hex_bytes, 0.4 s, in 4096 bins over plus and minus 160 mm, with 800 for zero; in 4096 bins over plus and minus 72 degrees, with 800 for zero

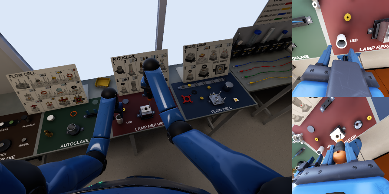R 23 669 484, 0 100 0, 97 0 -25, 32. L -184 798 416, 0 100 0, 99 0 -11, 56. Base. Camera 910, 0 82 57, 100 0 0

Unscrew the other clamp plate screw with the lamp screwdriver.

7FC8027948027FB709FF5800800800800800800674800800800
